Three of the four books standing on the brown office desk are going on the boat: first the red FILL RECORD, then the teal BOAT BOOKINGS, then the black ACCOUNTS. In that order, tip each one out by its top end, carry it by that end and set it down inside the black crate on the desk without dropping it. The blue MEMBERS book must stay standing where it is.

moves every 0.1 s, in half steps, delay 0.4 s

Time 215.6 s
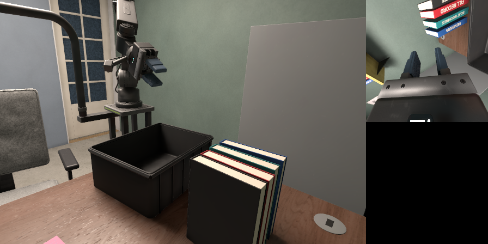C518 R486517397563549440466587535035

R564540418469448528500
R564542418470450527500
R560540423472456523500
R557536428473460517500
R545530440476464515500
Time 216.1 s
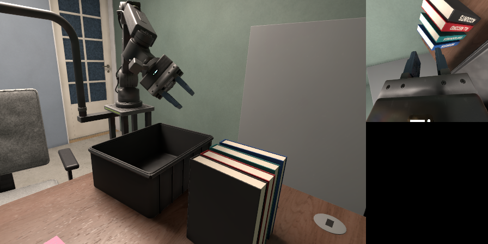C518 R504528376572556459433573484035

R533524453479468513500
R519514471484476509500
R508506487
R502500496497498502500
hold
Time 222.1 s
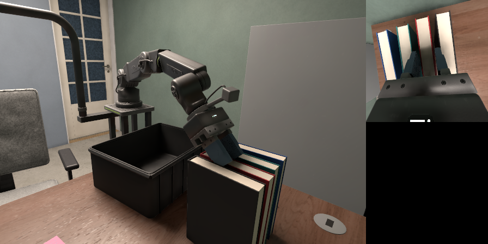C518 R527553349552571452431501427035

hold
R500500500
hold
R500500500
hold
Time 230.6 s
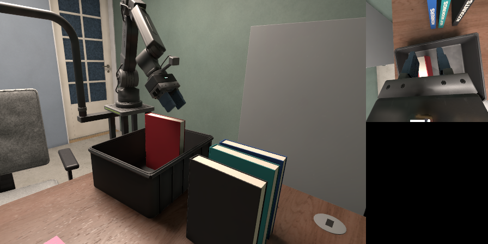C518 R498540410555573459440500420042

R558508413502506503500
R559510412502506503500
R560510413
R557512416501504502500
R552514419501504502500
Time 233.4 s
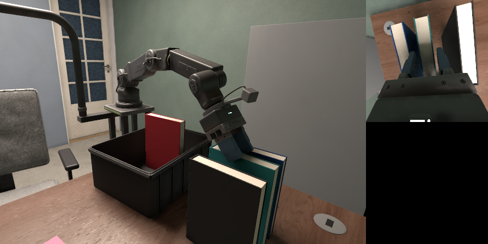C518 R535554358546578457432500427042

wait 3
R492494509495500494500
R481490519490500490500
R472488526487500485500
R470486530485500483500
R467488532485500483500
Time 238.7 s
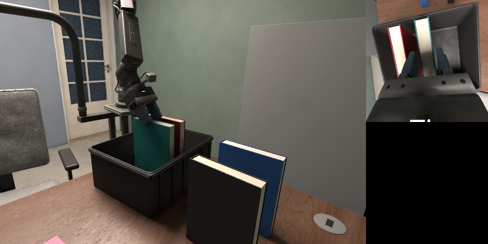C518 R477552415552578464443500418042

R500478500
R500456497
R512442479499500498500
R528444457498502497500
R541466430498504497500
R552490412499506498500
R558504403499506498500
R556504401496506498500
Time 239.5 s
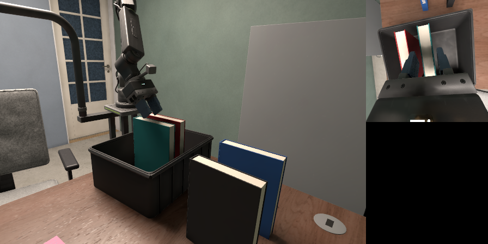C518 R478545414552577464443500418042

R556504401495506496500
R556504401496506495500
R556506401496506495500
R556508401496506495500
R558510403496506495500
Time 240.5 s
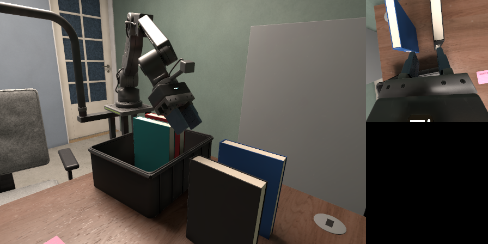C518 R508542363552573455435500424042

R521508465499502498500
R510504483
hold
hold
hold
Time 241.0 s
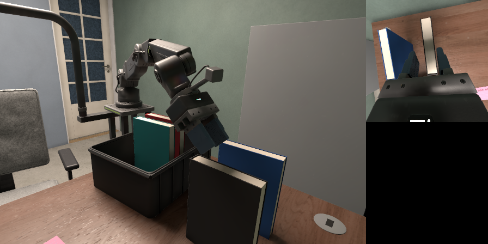C518 R518544346553571454434500425042

R500516500
R500532500
R500538500
R500536500
R500534500
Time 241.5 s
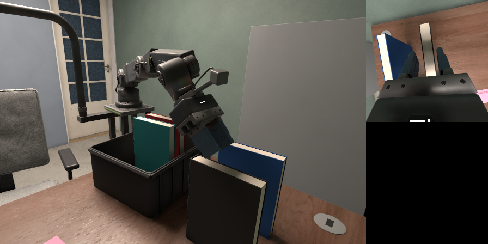C518 R519545344553571453433500426042

R500528500
R500516500
hold
hold
R500500500500500500479
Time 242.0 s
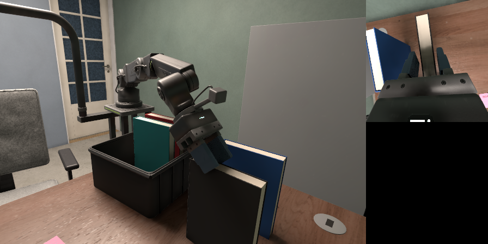C518 R519554344553571453433500426042

hold
hold
hold
hold
hold
hold
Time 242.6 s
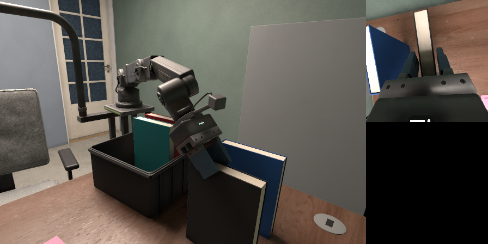C518 R519556344553571453433500426040

hold
R492496509495500494500
R481492519489500488500
R472490526485500483500
R469490528485500483500
R465492531485500483500
R467492532485500483500
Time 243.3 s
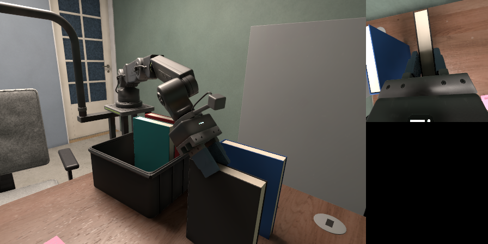C518 R519555345553570452433500426031

R465482531485500483500
R469468528488500487500
R475432521491498492500
R483402515
R487388512
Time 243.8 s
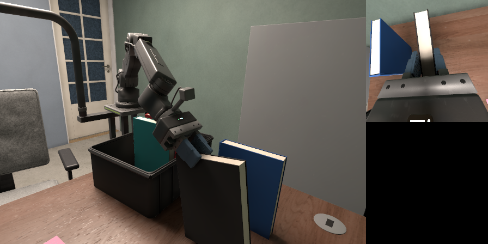C518 R511553352563553443433500426031

R488390514
R481392519498500497500
R474396529499500498500
R460412544500498503500
R451430558502496506500
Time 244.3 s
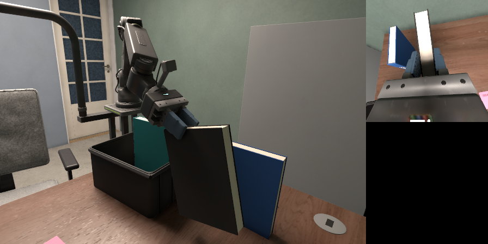C518 R504537358566547441433500425031

R442452570506494508500
R440470577506494508500
R437490579507494510500
R435500580508492511500
R435508583508492511500
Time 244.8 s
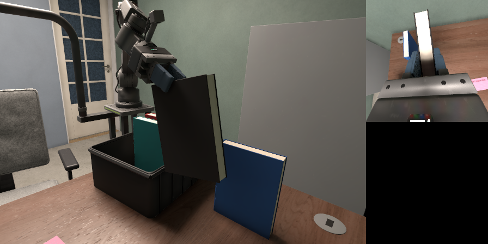C518 R495514368565551444435500424031

R436512582508492511500
R443512574509494508500
R451510561506494508500
R463506544505496506500
R477502529504498505500
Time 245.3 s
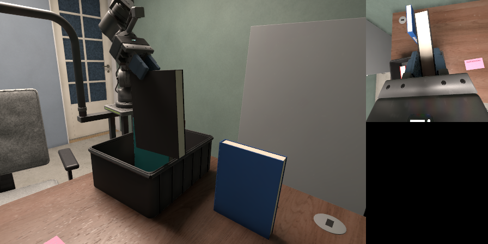C518 R478513390561563453439499420031

R488498514
hold
hold
hold
hold
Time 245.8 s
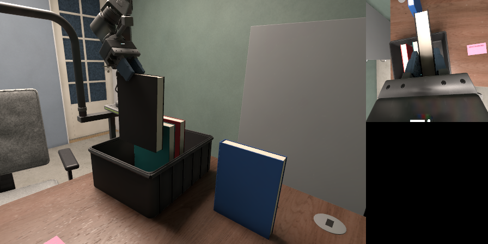C518 R466516404558571460443500418031

R500514500
R500534500
R498560501
R498576501499500498500
R498590501
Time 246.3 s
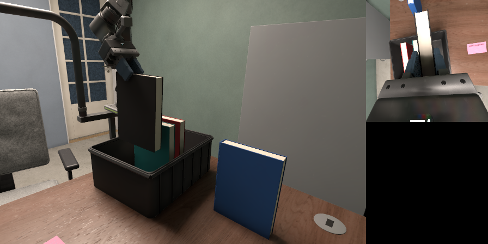C518 R466516405558571460443500418031

R498592501
R497588502
R497578502
R498558501
R500538503
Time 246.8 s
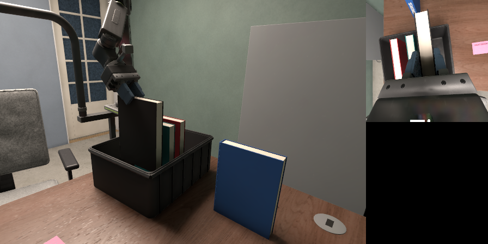C518 R466535404558570459443499418031

R498522501
R498516501502498499511
R500506500
R501502502500500500500
hold
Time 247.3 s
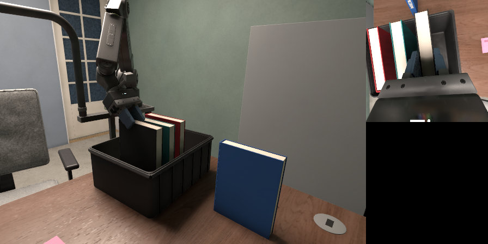C518 R466553405558571459443500418031

hold
hold
R500478500
R498456501
R498436501
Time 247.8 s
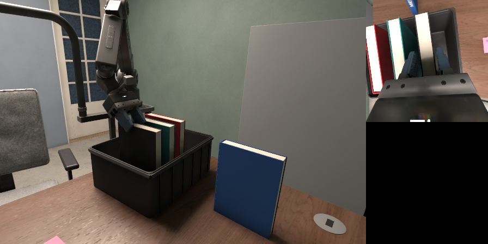C518 R466554405558570460443500418042

R497428502
R495420504
R492418506
R492432506
R495452504
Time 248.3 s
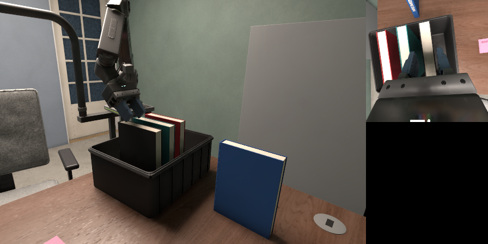C518 R465544405558571460443500418042

R497476500
R500492500
hold
hold
hold
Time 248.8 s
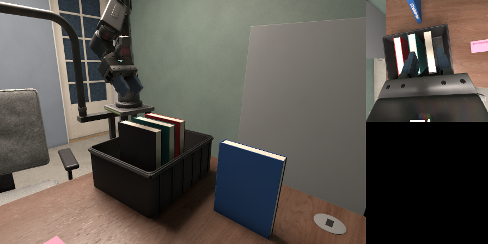C518 R464527406558571460443500418042

hold
hold
hold
hold
hold
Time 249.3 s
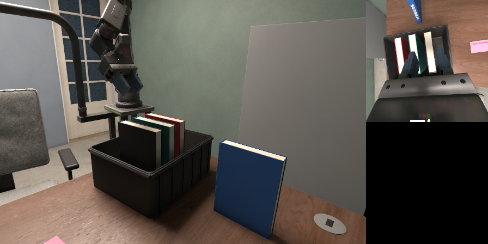C518 R464526406558571460443500418042

hold
hold
hold
hold
hold
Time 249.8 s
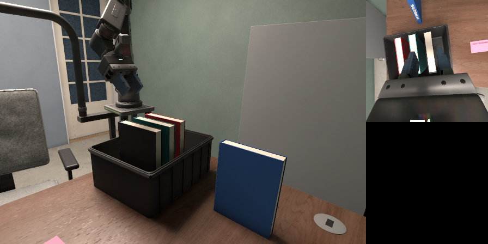C518 R464526406558571460443500418042

done
